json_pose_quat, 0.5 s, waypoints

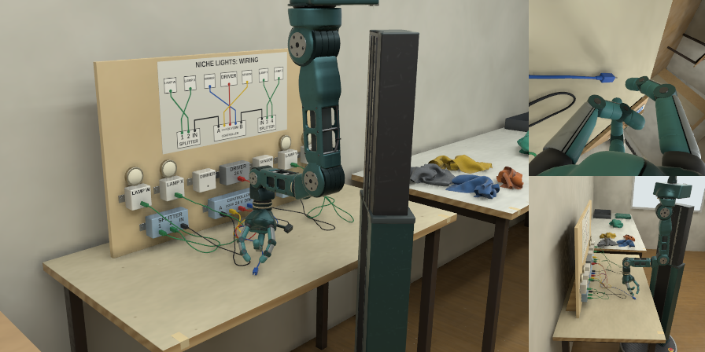R 236 -55 43, 11 69 -72, 11 71 69, 35, tips 0 29 106, 21 12 152, -20 12 152. Base. Camera 151 1479 735, 4 -96 -28, -100 -4 -1
{"arm": {"position": [0.236, -0.055, 0.043], "rotation": [0.029, 0.073, 0.924, 0.374], "gripper": 0.035, "thumb": [0.000, 0.029, 0.106], "index": [0.021, 0.012, 0.152], "middle": [-0.020, 0.012, 0.152]}, "base": [0.000, 0.000, 0.000]}

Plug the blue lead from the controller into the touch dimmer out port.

{"arm": {"position": [0.235, -0.061, 0.009], "rotation": [0.028, 0.070, 0.924, 0.374], "gripper": 0.034, "thumb": [0.000, 0.030, 0.106]}}
